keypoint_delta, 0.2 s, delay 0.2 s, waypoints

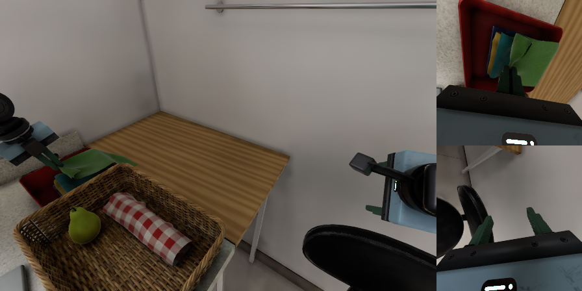R 319 295 270, 23 71 66, 23 -70 67, 70. L -476 374 435, 14 97 21, 55 -25 80, 4. Base. Head 10 35. Camera 1392, 0 57 82, 100 0 0

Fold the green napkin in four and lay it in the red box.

R499500501502499498502500498 L498500497498501498502499506 E500499
